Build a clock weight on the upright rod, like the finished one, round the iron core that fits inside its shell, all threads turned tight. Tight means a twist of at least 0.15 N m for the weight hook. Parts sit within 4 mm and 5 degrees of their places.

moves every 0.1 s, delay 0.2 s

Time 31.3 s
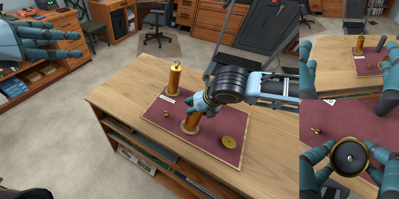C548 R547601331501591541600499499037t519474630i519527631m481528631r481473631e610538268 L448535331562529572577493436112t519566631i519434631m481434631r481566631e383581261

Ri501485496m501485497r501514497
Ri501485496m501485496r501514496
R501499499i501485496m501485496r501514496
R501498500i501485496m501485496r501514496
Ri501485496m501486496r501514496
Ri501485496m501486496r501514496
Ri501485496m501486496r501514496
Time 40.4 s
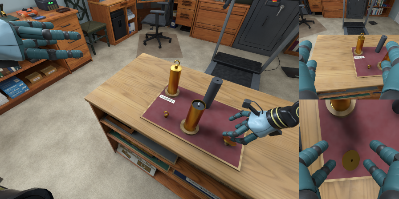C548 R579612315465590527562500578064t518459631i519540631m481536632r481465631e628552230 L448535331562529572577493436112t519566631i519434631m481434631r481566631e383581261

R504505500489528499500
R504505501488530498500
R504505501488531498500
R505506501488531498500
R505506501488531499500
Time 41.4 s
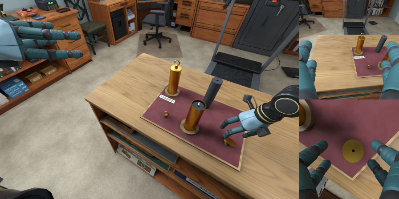C548 R584617316487598515599513502066t519459631i519541631m481541631r481459631e626550241 L448535331562529572577493436112t519566631i519434631m481434631r481566631e383581261

R505506502488531499500
R505505501489529499500
R504504501490526499500
R503503501492521498500
R503503500493517499500
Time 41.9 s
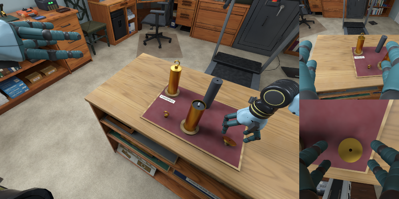C548 R586620316493600500588507454066t519459631i519541631m481541631r481459631e623551249 L448535331562529572577493436112t519566631i519434631m481434631r481566631e383582261

R502502500496511499500
Re498496503
hold
R500499499500500500500
hold
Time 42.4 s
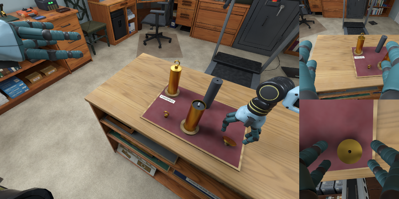C548 R587622317493599492575500434066t519459631i519541631m481541631r481459631e622551252 L448535331562529572577493436112t519566631i519434631m481434631r481566631e383582261

hold
R500505499
R500512499
R500519499
R500521499
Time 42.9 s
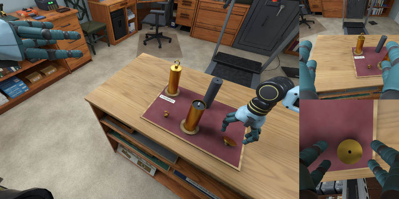C548 R587622317493599492575500434066t519459631i519541631m481541631r481459631e622550253 L448534331562529572577493436112t519566631i519434631m481434631r481566631e383581261

R500518499
R500514498
R500508499
R500504499
hold
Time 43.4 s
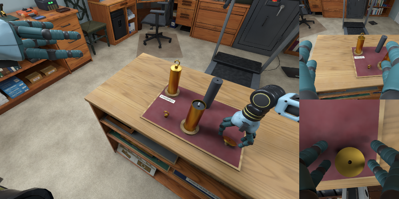C548 R587630317493599492575500434066t519459631i519541631m481541631r481459631e621552254 L448534331562529572577493436112t519566631i519434631m481434631r481566631e383581261

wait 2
Rm500489500r500511500
Rm500487500r500512500
Rm500487500r500512500
Rm500488500r500511500
Rm500487499r500511500
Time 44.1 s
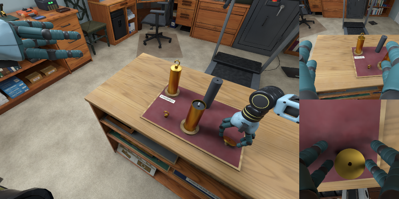C548 R587631317493599492575500434066t519459631i519541631m481534632r481466631e621553254 L448534331562529572577493436112t519566631i519434631m481434631r481566631e383581261

Rm500487498
Rr500505500
Rm500488498
Rm500489498
R499501499500500500500r499502500
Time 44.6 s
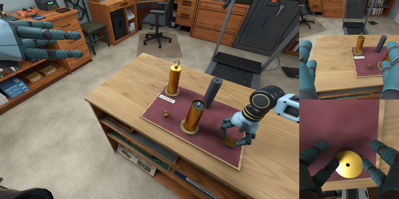C548 R588631317493599492575500434066t519459631i519541631m481529632r481474632e621553254 L448534331562529572577493436112t519566631i519434631m481434631r481566631e383581261

hold
hold
Rm500495499r500501500
R498500500m500501500r500501500
Rt500497500i500503500m500510501r500495500
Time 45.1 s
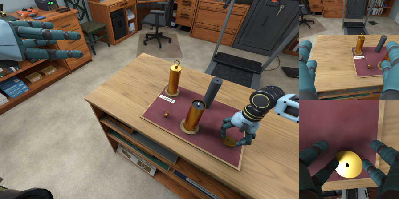C548 R588631317493599492575500434066t519459631i519541631m481528632r481474632e621553254 L448534331562529572577493436112t519566631i519434631m481434631r481566631e383581261

Rt500495500i500505500m500511501r500493500
Rt500498500i500502500m500511500r500491499
Rt500502500i500498500m500511499r500489499
Rr500490499
Rm500504499r500492499
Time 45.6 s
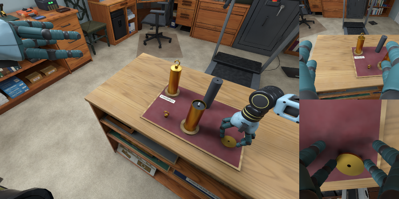C548 R587631317493599492575500434072t519456631i519544631m481534632r481469632e621553254 L448534331562529572577493436112t519566631i519434631m481434631r481566631e383581261

Rm500501500r500496500
Ri500499500
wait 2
R500500499502497500500r500501500
R499500498504494499500
R498499498507490497500
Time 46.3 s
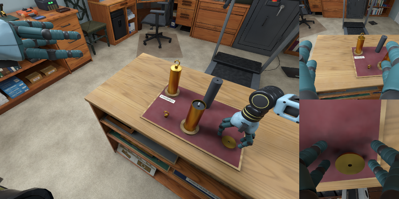C548 R587631317493599492575500434067t519458631i519542631m481541631r481458631e621553254 L448534331562529572577493436112t519566631i519434631m481434631r481566631e383581261

R497499498509488496500
R496499497510486496500
R496499497511485496500
R497499497512484495500
R496499497512484495500
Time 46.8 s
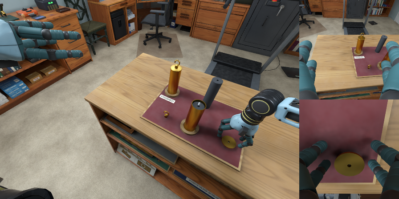C548 R586631317498600501584503446067t519458631i519542631m481541631r481459631e622553251 L448534331563529572577493436112t519566631i519434631m481434631r481566631e383581261

R496499497512484495500
R496499497511484495500
R497499497511484496500
R498499497511485496500
R498499497510487497500
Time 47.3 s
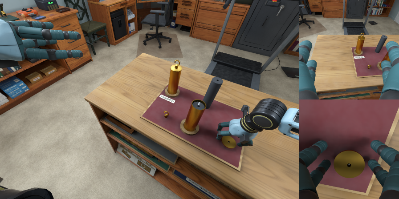C548 R585630316503598520595503469067t519458631i519541631m481541631r481459631e625553245 L448534331563529572577493436112t519566631i519434631m481434631r481566631e383581261

R498499497508489497500
R499499498506492497500
R499499499504494498500
hold
hold
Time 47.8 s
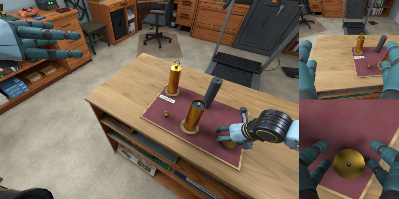C548 R584630316503594533599501488067t519458631i519541631m481541631r481459631e626554240 L448534331563529572577493436112t519566631i519434631m481434631r481566631e383581261

hold
Rm500486500r500514500
Rm500487500
Rm500487500r500513500
Rm500488500r500513499
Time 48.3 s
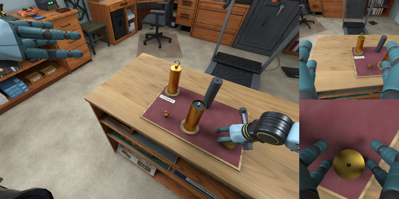C548 R584630316503594535600500491067t519458631i519541631m481535631r481465632e626554239 L448534331562529572577493436112t519566631i519434631m481434631r481566631e383581261

Rm500487499r500514498
hold
hold
hold
Rm500488498
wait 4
R500500498
hold
hold
R501500499
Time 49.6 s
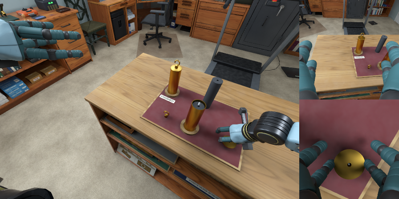C548 R584630316503594535600500491067t519458631i519541631m481532632r481467632e627554239 L448534331562529572577493436112t519566631i519434631m481434631r481566631e383581261

Re500498501
hold
R500499499
R500495499
R500489499
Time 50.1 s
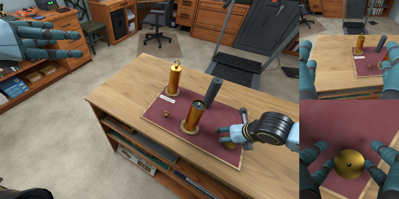C548 R584630316503594535600500490067t519458631i519541631m481532632r481467632e627554239 L448535331562529572577493436112t519566631i519434631m481434631r481566631e383581261

R500480499
R500472499
R500462499
R500455499
R498448500e501485494
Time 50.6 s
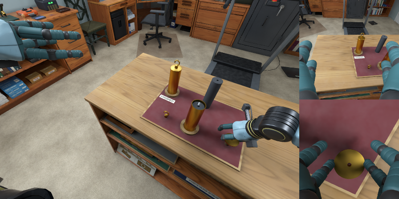C548 R584623316503594535600500490067t519458631i519541631m481532632r481467632e627552237 L448534331562529572577493436112t519566631i519434631m481434631r481566631e383581261

R495445502500499500500
R487445507500498500500
R477450512500497500500
R466459518500496500500
R458468522500495500500
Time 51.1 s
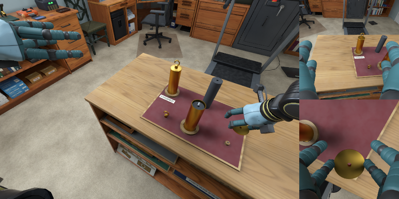C548 R581600317502593536600501492067t519458631i519541631m481532632r481467632e627547236 L448535331562529572577493436112t519566631i519434631m481434631r481566631e383581261

R453475525500495500500e479481547
R452479525500495500500e475480546
R452481524501495501500e472482543
R454483523501494501500e472485538
R460487520501495501500
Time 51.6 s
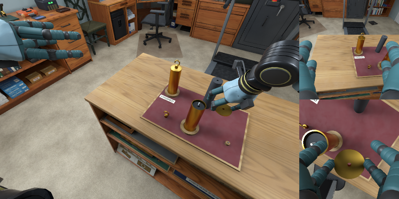C548 R562587328500594535600500499067t519458631i519541631m481532632r481467632e620538254 L448535331562529572577493437112t519566631i519434631m481434631r481566631e383581261

R468493517501496500500
R480503510
R491511504
R498510500
R501505498
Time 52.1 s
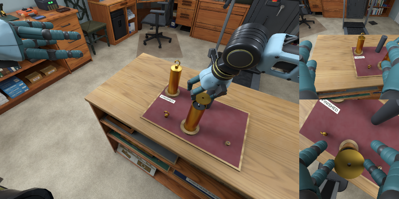C548 R548584336498594535600500505067t519458631i519541631m481532632r481467632e609534268 L448535331562529572577493436112t519566631i519434631m481434631r481566631e384581261

R501501498500500501500
hold
hold
hold
R501501499498500500500
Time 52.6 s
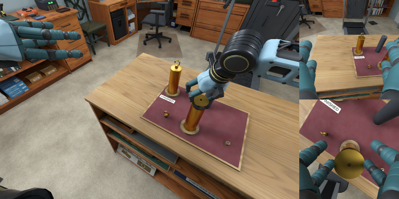C548 R547587336497593535600501505067t519458631i519541631m481532632r481467632e609535269 L448535331562529572577493436112t519566631i519434631m481434631r481566631e384581261

R501502499497500500500
R501504499497500500500
R501505499
R501506499
R500506499
R500506499
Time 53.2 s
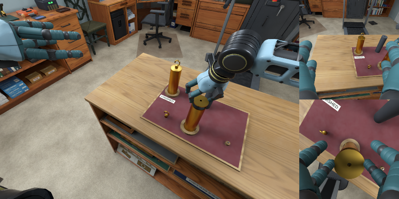C548 R547588336497595532600501505067t519458631i519541631m481532632r481467632e608536269 L448535331562529572577493436112t519566631i519434631m481434631r481566631e384581261

R500505499
R501505499
R501506498
R501506498
R501505498
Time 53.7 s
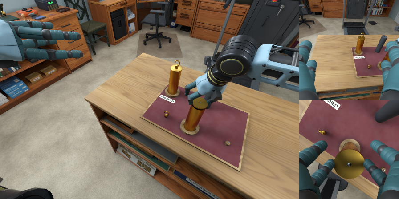C548 R547591336497595532600501505067t519458631i519541631m481532632r481467632e608537270 L448535331562529572577493436112t519566631i519434631m481434631r481566631e384581261

R501503499
hold
hold
R500501499m500491499r500510499
R501500499m500497500r500503500
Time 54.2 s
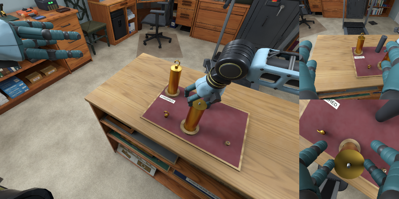C548 R547593336497595532600501505067t519458631i519541631m481532632r481468632e608538270 L448535331562529572577493436112t519566631i519434631m481434631r481566631e384581261

R501496499t500499500i500501500m500501500r500499500
R501490499t500502500i500498500r500499500
R500482499
R500477498e498488498
R500482498t500501500m500507499r500494499e498491499
Rt500501500i500499500
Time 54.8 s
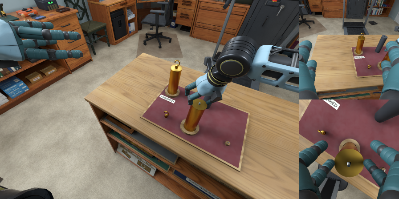C548 R547590336497595532600501505064t519460631i519541631m481533632r481466632e608537270 L448535331562529572577493436112t519566631i519434631m481434631r481566631e383581261

Rm500505499r500496499
hold
hold
R501492499499496500500t500506500i500494500m500494500r500506500
R501485499498492499500t500512500i500488500m500488500r500512500
